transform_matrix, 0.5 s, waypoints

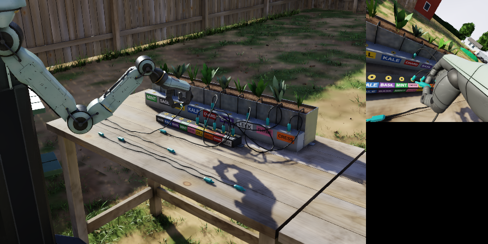R 398 576 140, 3 16 -99, 52 84 15, 0, tips 22 41 129, 25 66 132, 8 54 75, -14 52 67. Base. Camera 1554 -627 760, -64 67 -38, 73 68 -3
matrix: -0.852 0.522 0.034 0.398 0.520 0.840 0.156 0.576 0.053 0.151 -0.987 0.140; gripper: 0.000; thumb: 0.022 0.041 0.129; index: 0.025 0.066 0.132; middle: 0.008 0.054 0.075; ring: -0.014 0.052 0.067
base: 0.000 0.000 0.000

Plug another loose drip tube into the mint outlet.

matrix: -0.945 -0.167 0.281 0.377 -0.074 0.947 0.312 0.607 -0.318 0.274 -0.907 0.151; thumb: 0.025 0.063 0.116; index: 0.030 0.045 0.117; middle: 0.008 0.055 0.075; ring: -0.014 0.052 0.068
base: -0.001 0.000 0.000
